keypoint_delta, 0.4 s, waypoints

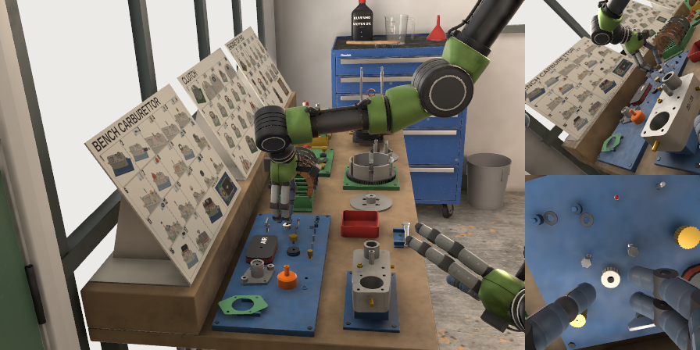R 22 568 1181, 0 100 0, -33 0 -95, 25, tips 0 -22 146, 12 20 147, -12 20 147. L 236 445 735, -56 -6 82, 50 76 40, 126, tips 0 75 145, 12 -74 147, -12 -74 147. Base. Camera 608, -2 37 93, 100 6 0

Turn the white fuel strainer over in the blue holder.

R504520503498501495500501504t500500500m500500500 L500500500 B500500500
